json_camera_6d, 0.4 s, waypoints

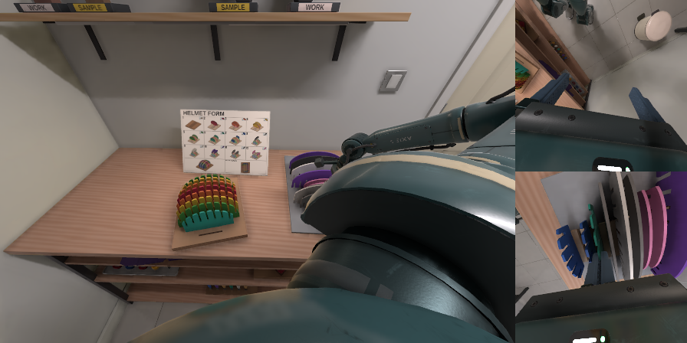R 276 88 630, 0 76 65, 6 -65 76, 3. L -404 191 -30, -1 76 65, -71 46 -54, 110. Base. Head -45 41. Camera 584, 0 -76 -65
{"right": {"position": [0.276, 0.088, 0.630], "rotation": [-0.998, -0.037, 0.044, 0.057, -0.647, 0.760], "gripper": 0.003}, "left": {"position": [-0.404, 0.191, -0.030], "rotation": [0.707, 0.465, -0.533, -0.708, 0.458, -0.539], "gripper": 0.110}, "base": [0.000, 0.000, 0.000], "head": [-0.784, 0.707]}

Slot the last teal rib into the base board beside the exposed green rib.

{"right": {"position": [0.181, -0.011, 0.556], "rotation": [-0.998, -0.037, 0.045, 0.058, -0.647, 0.760], "gripper": 0.000}, "left": {"position": [-0.404, 0.192, -0.030], "rotation": [0.707, 0.465, -0.533, -0.708, 0.458, -0.538], "gripper": 0.110}, "base": [0.000, 0.000, 0.000], "head": [-0.784, 0.707]}
